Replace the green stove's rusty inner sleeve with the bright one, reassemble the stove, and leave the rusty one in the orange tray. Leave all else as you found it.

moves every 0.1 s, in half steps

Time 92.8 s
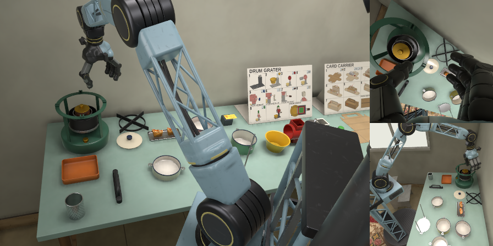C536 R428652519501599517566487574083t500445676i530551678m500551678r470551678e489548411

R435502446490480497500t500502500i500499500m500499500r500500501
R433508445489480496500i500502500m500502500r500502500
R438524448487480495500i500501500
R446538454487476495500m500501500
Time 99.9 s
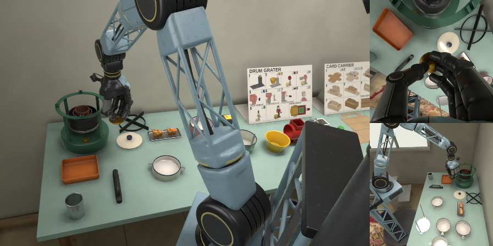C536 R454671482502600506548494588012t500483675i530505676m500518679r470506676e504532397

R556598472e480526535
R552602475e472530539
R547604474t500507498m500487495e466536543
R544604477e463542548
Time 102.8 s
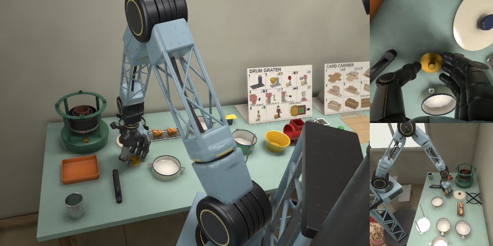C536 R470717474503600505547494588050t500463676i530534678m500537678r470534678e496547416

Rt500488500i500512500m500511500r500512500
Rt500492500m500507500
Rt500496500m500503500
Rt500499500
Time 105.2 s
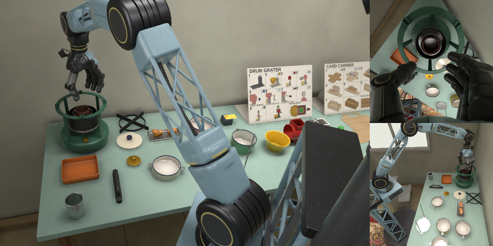C536 R416658503501600500547499588070t500452676i530545678m500546678r470545678e487551412

R453546521499500502500
R478548510
R496534502
hold
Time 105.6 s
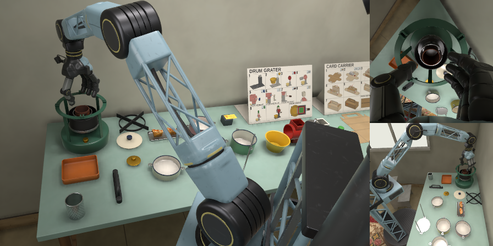C536 R411666506500600500547500588070t500452676i530545678m500546678r470545678e482559417

hold
hold
hold
R503504499
R503514499
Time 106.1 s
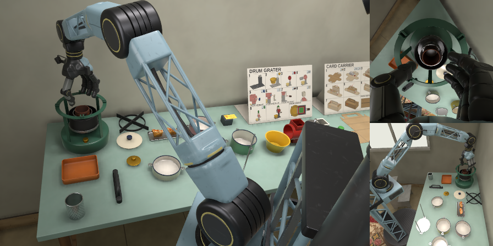C536 R411666506500600500547500588070t500452676i530545678m500546678r470545678e482558417

R503528499
R501542498
R501548498
R503544499
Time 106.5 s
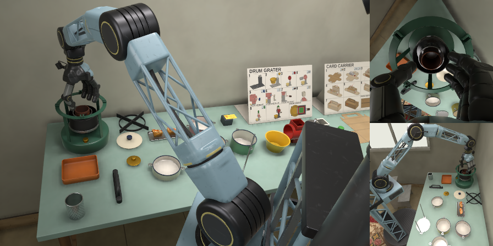C536 R411673506500600500547500588070t500452676i530545678m500546678r470545678e480561419

R503536499t500502500i500498500m500498500r500498500
R503528499t500505500i500495500m500495500r500495500
R501524498m500495500
R503516499t500505500i500495500m500495500r500495500
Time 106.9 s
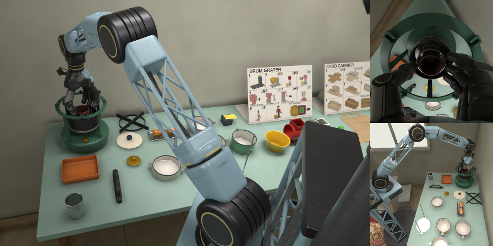C536 R411680506500600500547500588063t500455676i530542678m500542678r470542678e479563420

Rt500505500i500495500m500495500r500495500
Rt500505500i500495500m500494500r500495500
Rt500505500i500495500m500494500r500495500
Rt500500499i500495500m500499500r500495500
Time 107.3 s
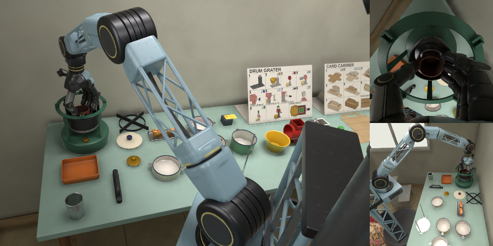C536 R411681506500600500547500588055t500459676i530536678m500538679r470536678e479563420

Ri500495500r500495500
Ri500495500r500495500
Ri500495500r500495500
Ri500495500r500495500
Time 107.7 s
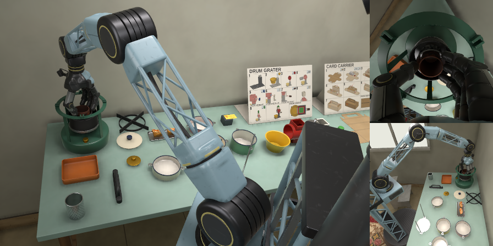C536 R411681506500600500547500588056t500458675i530530678m500538679r470530678e479563420

Rt500500501i500495500r500495500
Ri500495500r500495500
Ri500495500r500495500
Ri500495500r500495500
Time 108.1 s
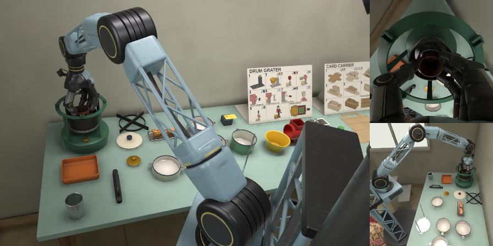C536 R411681506500600500547500588057t500458676i530524678m500538679r470525678e479563420

Ri500495500r500495500
Ri500495500r500501500
Rt500502500i500499500m500499500r500499500
Rt500510498i500497499m500495499r500496499
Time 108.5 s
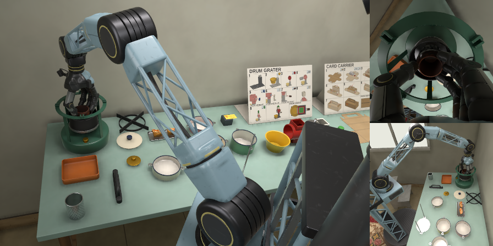C536 R411681506500600500547500588055t500458676i530521679m500537678r470523678e479563420

Rt500518496i500493497m500491498r500491497
Rt500523494i500489496m500488497r500488496
hold
Rt500522494i500488496m500487497r500488496
hold
R503498499
R504488498
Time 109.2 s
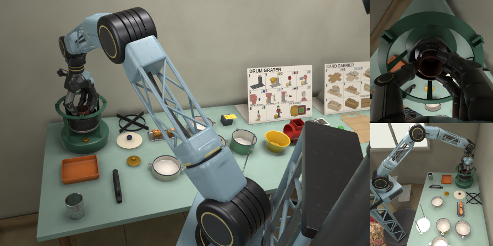C536 R411681506500600500547500588052t500460676i530520678m500536678r470521678e479563420

R504472498
R501450498
R501432498
R503418499
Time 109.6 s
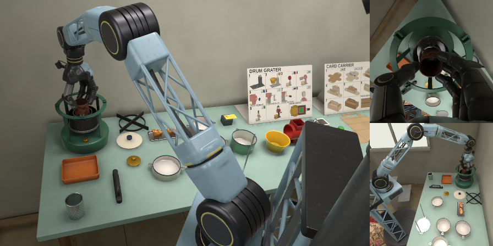C536 R411670506500600500547500588052t500460676i530520678m500536678r470521678e481560418

R504410498
R503408499
R503416499
R503436499
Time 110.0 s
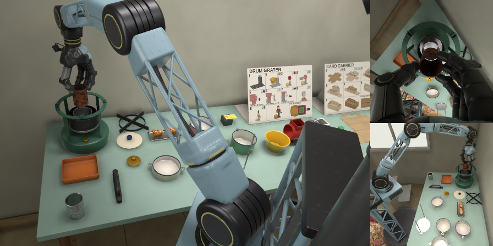C536 R411652506500600501547500588052t500460676i530520678m500536678r470521678e484555415

R504456498
R501480498
R501492498
hold
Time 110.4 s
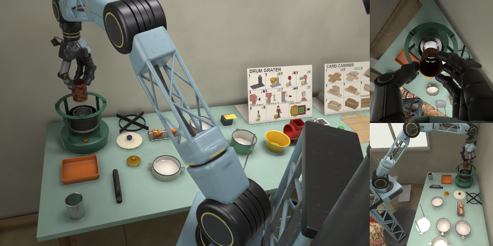C536 R411648506500600500547500588052t500460676i530520678m500536678r470521678e484554414

hold
R505498480
R508494458500502500500e497494489
R509486429
R511484409
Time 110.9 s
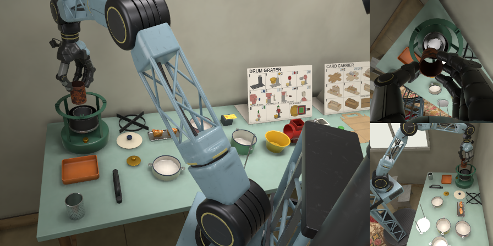C536 R411646498500600500548500588052t500460676i530520678m500536678r470521678e487549409

R511488398
R512492391500502500500
R514504392
R512520396
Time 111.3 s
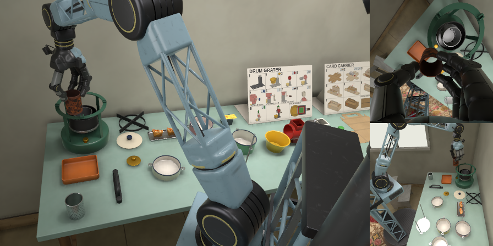C536 R413645477500600501549499587052t500460676i530520678m500536678r470521678e493537395

R510546408498502499500
R509570424
R509590441500502500500
R508598451500502500500
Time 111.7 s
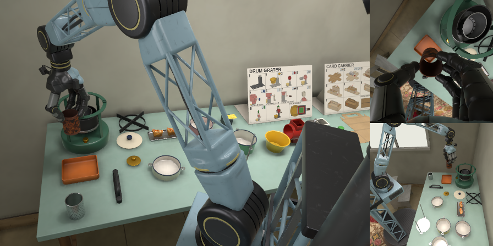C536 R415658461500600501550499587052t500460676i530520678m500536678r470521678e494534388

R506602462
R507604469500502500500
R505600475
R506594482
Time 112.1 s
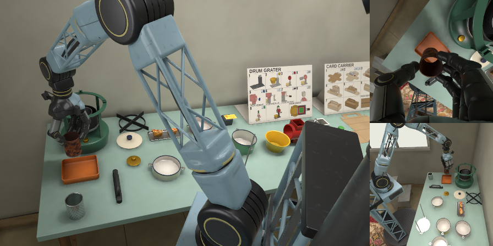C536 R415679454500600501551499586052t500460676i530520678m500536678r470521678e487538390

R503574490
R502552497
R504524498
hold
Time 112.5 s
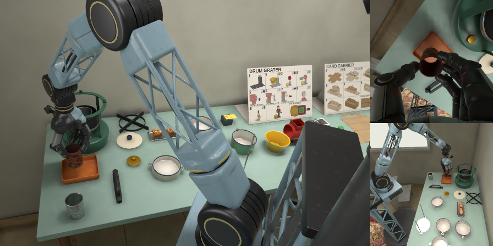C536 R416690453500600501551499586052t500460676i530520678m500536678r470521678e483543392

hold
hold
R500520500
R502540501e467534525
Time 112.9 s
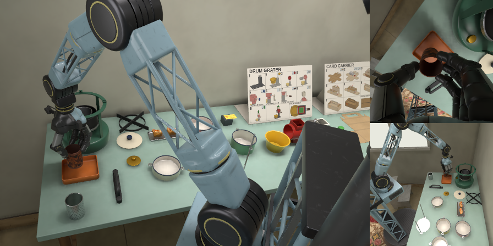C536 R416691453500600501551499586052t500460676i530520678m500536678r470521678e482543393

R503554499e462542529
R503554499e463542524
R503544499e463538520
R503534499e468532516
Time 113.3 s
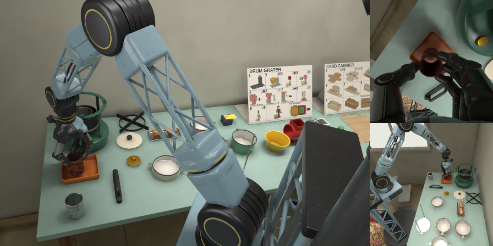C536 R416702453500600501551499586052t500460676i530520678m500536678r470521678e478548396

R502518501e475526511
Re482522508
hold
R503502499500502500500
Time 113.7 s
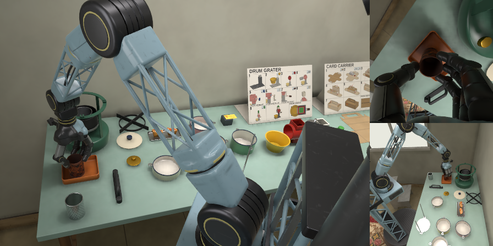C536 R416704453500600501551499586052t500460676i530520678m500536678r470521678e478549397

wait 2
Rt500516496i500491497m500490498r500491497
Rt500506499i500497499m500497499r500497499
Rt500499500i500501500m500501500r500501500
R501500498
Ri500501500m500501500r500501500
Rt500499500i500501500m500501500r500501500
R503502499t500497500i500503500m500503500r500503500
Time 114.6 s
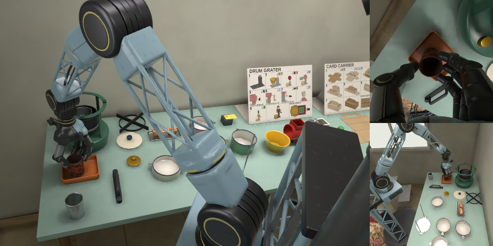C536 R416704453500600501551499586057t500458676i530522678m500538678r470523678e477549397

Rt500493500i500509500m500507500r500509500
Rt500490500i500518499m500509500r500518499
Rt500491500i500520500m500509500r500520500
Rt500495500i500516500m500505500
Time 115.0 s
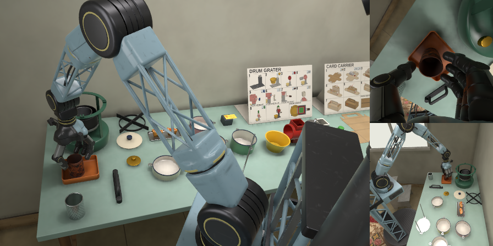C536 R416704453500600501551499586073t500450676i530537678m500547678r470539678e477549397

Rt500499500i500508500m500501500
R503484499t500501500m500499500r500502500
R503464499t500502500m500498500
R505444487501498503500t500503500m500498500
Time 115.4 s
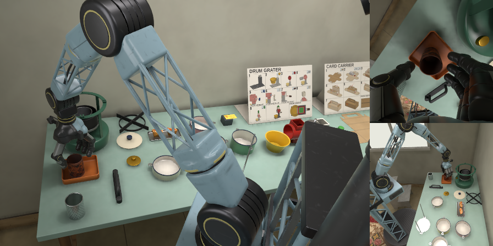C536 R416701453500600501551499586075t500449676i530545678m500548678r470545678e479547396

R511436469504498505500t500503500m500498500
R519440439505498507500
R528452412505496512500
R531466395506496510500
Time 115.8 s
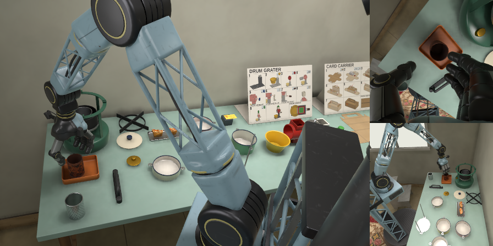C536 R418689442495600504550499587071t500451676i530545678m500546678r470545678e489536386

R534472390503498506500
R531478388498498499500
R531484391495496493500
R529500403493496489500
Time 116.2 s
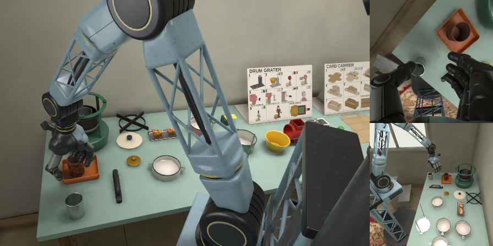C536 R425684420493600505548499588071t500451676i530545678m500546678r470545678e498528373

R524514415492496486500
R516530445493498489500
R507538472e452524518
R502532492e458524524
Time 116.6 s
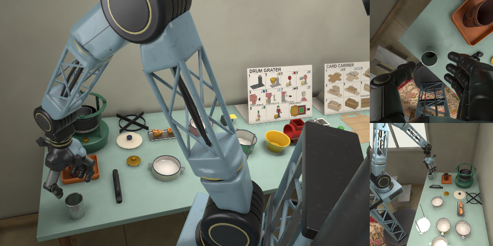C536 R428689407500600501547499588071t500451676i530545678m500546678r470545678e496529370

Re469518517
hold
R503500499
hold
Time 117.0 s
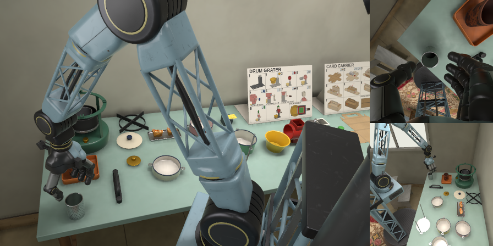C536 R428690407500600500547500588071t500451676i530545678m500546678r470545678e495529371

R504516498
R507534492
R508550491
R508552491i500499500r500499500
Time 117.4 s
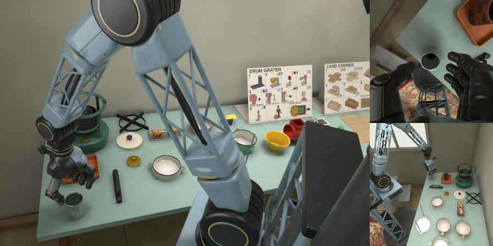C536 R428696406500600500547500588071t500451676i530545678m500546678r470545678e491531372

R506548494t500504500i500496500m500496500r500496500
R504540498t500505500i500495500m500495500r500495500
R502526501t500505500i500495500m500495500r500495500
Rt500505500i500495500m500495500r500495500
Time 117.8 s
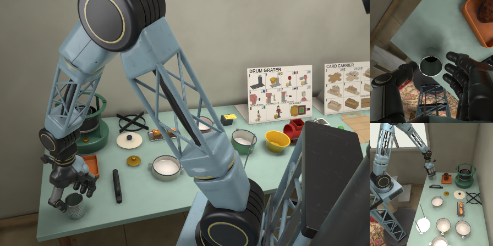C536 R429704406500600500547500588063t500455676i530541678m500542678r470541678e485535374

R503502499t500505500i500495500m500495500r500495500
Rt500505500i500495500m500495500r500495500
Rt500505500i500495500m500495500r500495500
Rt500499500i500495500m500500499r500495500
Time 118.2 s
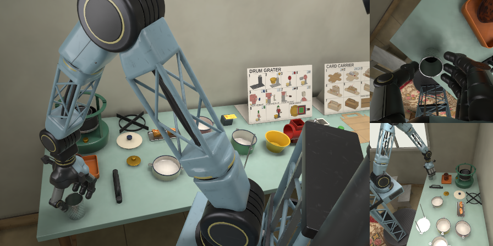C536 R429705405500600500547500588056t500459676i530536678m500538678r470535678e485535375

Rt500499500i500495500r500495500
Ri500495500r500495500
Ri500495500r500495500
Ri500495500m500501501r500495500
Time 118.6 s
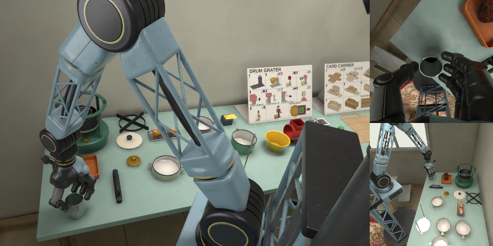C536 R429705405500600500547500588058t500458676i530530678m500539677r470529678e485535375

Ri500495500r500495500
Ri500495500r500495500
Ri500495500r500495500
Ri500495500r500495500
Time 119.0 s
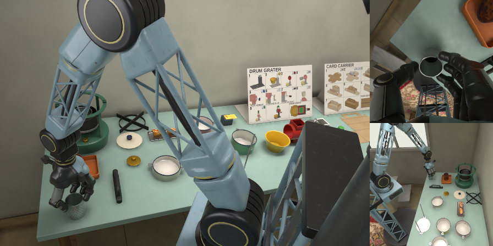C536 R429705405500600500547500588059t500458676i530524678m500540678r470524678e485535375

Ri500495500r500501500
Rt500506499i500498499m500497499r500498499
Rt500515497i500496498m500493499r500494498
Rt500522495i500492497m500489498r500489497
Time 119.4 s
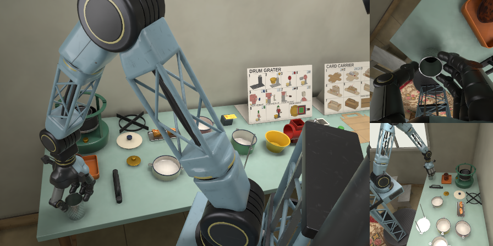C536 R429705405500600500547500588055t500459676i530522678m500538678r470523678e485535375

Rt500521494i500490496m500489498r500488496
Rt500521495i500489497m500488498r500487496
Ri500489497r500486496
hold
Rm500488498
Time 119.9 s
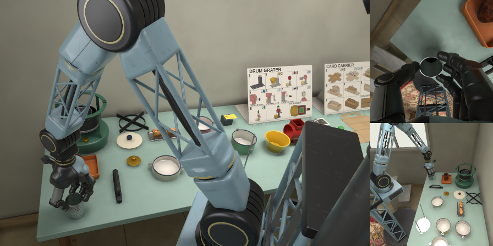C536 R429705405500600500547500588053t500461676i530521678m500538678r470523678e485535375

R503492499
R503478499
R503460499
R501446498
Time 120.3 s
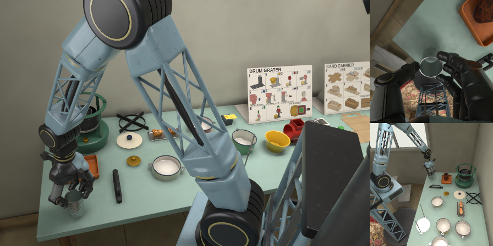C536 R429699405500600500547500588053t500461676i530521678m500537678r470523678e488533373

R500444500
R503454499
R503474499
R503490499
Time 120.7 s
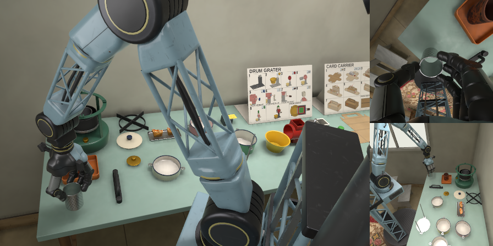C536 R429691405500600500547500588053t500461676i530521678m500537678r470523678e495529370

hold
hold
R498488515
R495472532
R491452555
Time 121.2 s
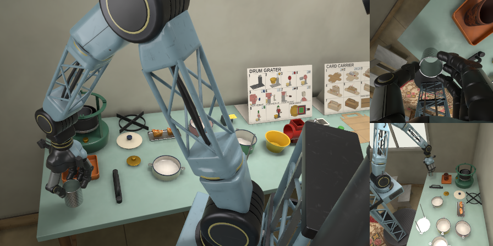C536 R428688408500600500547500588053t500461676i530521678m500537678r470523678e496528370

R489440570
R488432581
R486432587
R485434589
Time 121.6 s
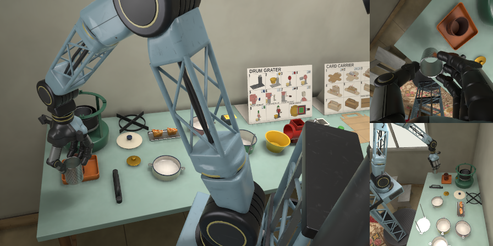C536 R426675424500600500547500588053t500461676i530521678m500537678r470523678e500527374

R484438590
R484438590
R483438592
R483440592
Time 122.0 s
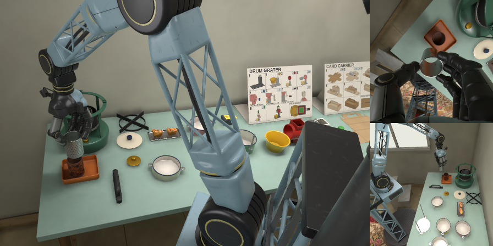C536 R422662443500600500547500588053t500461676i530520678m500537678r470523678e500528379

R485442593
R484444595
R485446598e462536557
R484452599e459542562
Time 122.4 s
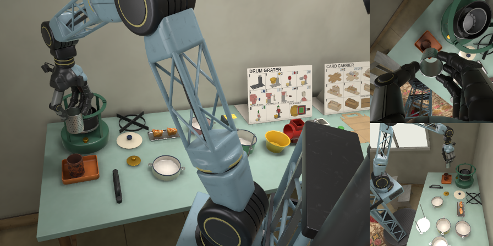C536 R418650462500600500547500588053t500461676i530520678m500537678r470523678e498532387

R483458601e455550564
R482466603503502499500e449558567
R482472606
R483482608
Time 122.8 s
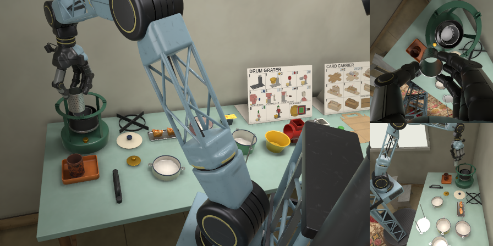C536 R415642484501600501547499588053t500461676i530520678m500537678r470523678e492540398

R482494606
R485516593
R488536576
R494552545
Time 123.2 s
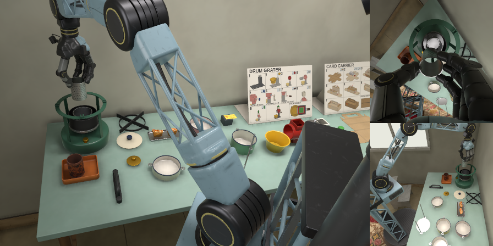C536 R411644503501600500547499588053t500461676i530520678m500537678r470523678e485552412

R498560520
R500556500
R502546497
R503528499
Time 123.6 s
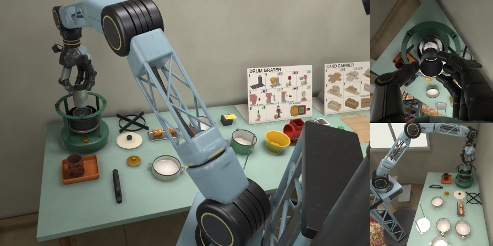C536 R410655506501600501547499588053t500461676i530520678m500537678r470523678e483556415

hold
hold
hold
hold
R502518497501500503500
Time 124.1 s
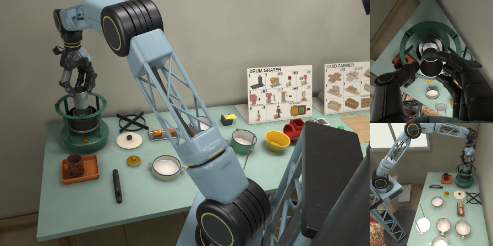C536 R411657506500600501547499588053t500461676i530520678m500537678r470523678e483556415

R505536496502500504500
R507556495505500507500
R507566495507500508500
R510568494506500510500
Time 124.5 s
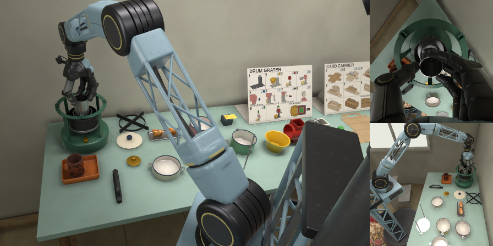C536 R411668505496600504547498588053t500461676i530520678m500537678r470523678e483555415

R507564495504500509500
R506550497503500506500
R505536499502500504500
R505522499
